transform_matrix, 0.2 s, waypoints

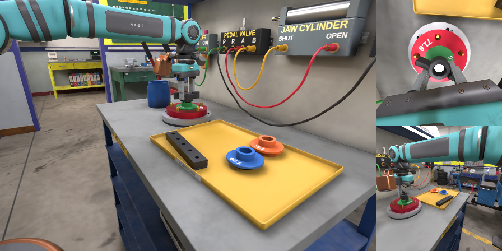R 779 179 96, 0 0 -100, -87 -50 0, 49. Camera 503 -564 262, 33 88 -34, 93 -36 0
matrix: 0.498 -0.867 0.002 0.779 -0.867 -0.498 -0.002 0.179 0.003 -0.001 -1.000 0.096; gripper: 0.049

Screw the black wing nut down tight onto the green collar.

matrix: 0.498 -0.867 0.002 0.778 -0.867 -0.498 -0.003 0.179 0.004 0.000 -1.000 0.096; gripper: 0.039
